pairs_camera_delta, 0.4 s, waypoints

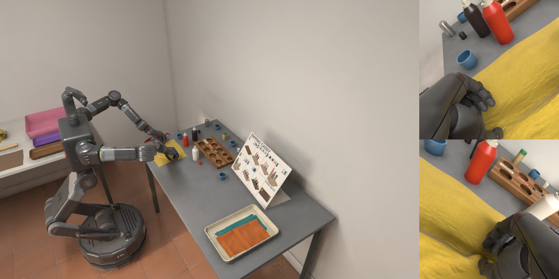R -281 141 1993, 1 76 66, 85 -35 39, 17, tips 15 33 123, 21 65 125, 4 65 125, -13 61 121, -27 63 110. L -387 33 2146, 10 85 52, -89 31 -34, 33, tips 14 -21 124, 21 -69 126, 4 -70 126, -13 -70 122, -28 -71 109. Base. Camera 1281, -2 -81 -58

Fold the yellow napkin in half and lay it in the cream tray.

R: position x=+2 y=+3 z=+2 rotation rx=+0.1 ry=+0.0 rz=+0.4 grip=+2 thumb thumb_x=+0 thumb_y=-2 thumb_z=+0 index index_x=+0 index_y=+0 index_z=+0 middle middle_x=+0 middle_y=-1 middle_z=+0 ring ring_x=+0 ring_y=+1 ring_z=+0 little little_x=+0 little_y=+1 little_z=+0 | L: position x=-6 y=+1 z=-4 rotation rx=+0.3 ry=+0.4 rz=+0.7 grip=+12 thumb thumb_x=+1 thumb_y=+7 thumb_z=+1 index index_x=+0 index_y=-4 index_z=+0 middle middle_x=+0 middle_y=-9 middle_z=+0 ring ring_x=+0 ring_y=-4 ring_z=+0 little little_x=+0 little_y=-5 little_z=+0 | base forward=+0 left=+0 turn_left=+0.0
